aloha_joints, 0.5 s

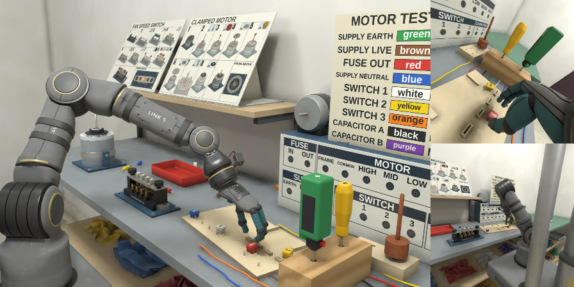R joints 132 -36 99 114 7 35 70, 439 -226 54, 21 -2 -98, -8 -100 0, 32, tips 12 17 104, 20 61 105, 5 61 105. Torso joints 412. Base. Camera -135 -810 442, 61 76 -23, 78 -63 0
[2.310, -0.628, 1.736, 1.994, 0.129, 0.604, 1.230, 0.39, 0.012, 0.017, 0.104, 0.020, 0.061, 0.105, 0.005, 0.061, 0.105, 0.412, 0.000, 0.000, 0.000]

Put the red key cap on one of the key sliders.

[2.341, -0.627, 1.780, 2.030, 0.139, 0.530, 1.205, 0.39, 0.013, 0.017, 0.104, 0.019, 0.062, 0.105, 0.005, 0.061, 0.105, 0.412, 0.000, 0.000, 0.000]
